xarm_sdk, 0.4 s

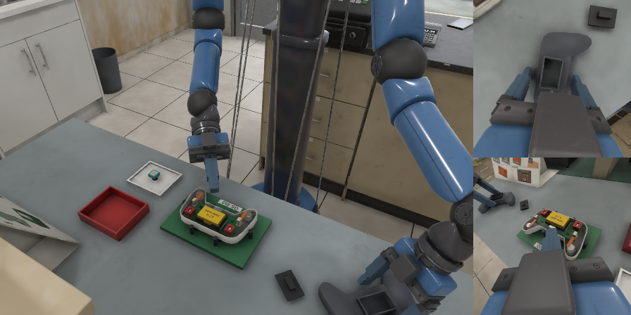R 488 56 937, 70 59 -41, 64 -77 0, 0. L 545 442 885, 33 -34 -88, -71 -71 0, 80. Base. Camera 934 371 1472, -67 -38 -64, -50 87 0
right.set_servo_cartesian([488.0, 55.7, 936.7, 179.5, -65.9, 40.5])
right.set_gripper_position(0)
left.set_servo_cartesian([544.8, 441.8, 884.8, 179.8, -28.1, -45.0])
left.set_gripper_position(726)
base.move(0.0, 0.0, 0.0)

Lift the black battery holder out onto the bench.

right.set_servo_cartesian([488.0, 55.8, 936.5, 179.5, -65.9, 40.5])
right.set_gripper_position(3)
left.set_servo_cartesian([544.3, 436.4, 930.2, 179.7, -27.8, -44.2])
base.move(-0.1, 0.0, 0.0)
